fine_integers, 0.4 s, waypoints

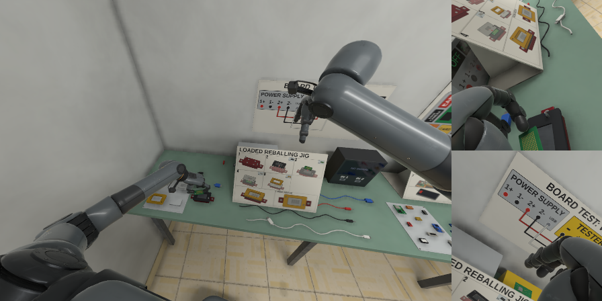R 597 -88 475, 0 0 -100, 100 0 0, 96, tips 17 -13 122, 29 106 124, 6 107 125, -18 107 121. L 537 294 47, 2 0 -100, -50 86 -1, 25, tips 17 -18 108, 27 -75 109, 6 -44 67, -13 -41 60. Base. Camera 131 24 742, 72 22 -66, 29 -96 0
59698,-8790,47510,22218,22204,1,9600,1685,-1268,12194,2906,10595,12350,560,10699,12462,-1797,10678,12109,53743,29437,4688,-8136,30154,-148,2538,1684,-1750,10795,2652,-7467,10888,560,-4410,6732,-1335,-4136,5991,0,0,0

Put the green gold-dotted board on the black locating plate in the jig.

59719,-8783,47493,22222,22211,-1,9600,1682,-1266,12195,2905,10594,12351,560,10697,12462,-1797,10676,12109,54043,27603,3899,-4388,30933,-186,1035,1815,-2077,10656,2652,-7167,10888,560,-4411,6722,-1322,-4139,5981,-1,0,-3
